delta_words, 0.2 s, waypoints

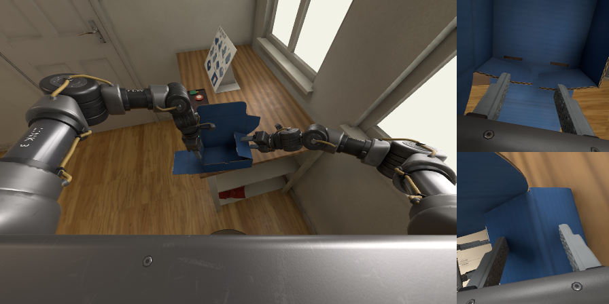R 92 577 442, -69 61 39, 66 75 2, 64. L -138 589 409, 8 100 1, 2 1 -100, 56. Base. Head 0 56. Camera 1469, 0 83 56, 100 0 0

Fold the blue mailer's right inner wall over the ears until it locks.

R left 10 down 8 away 1 ccw 1 tipright 11 close 3 L left 1 down 8 near 1 tipnear 1 close 1 B500500500
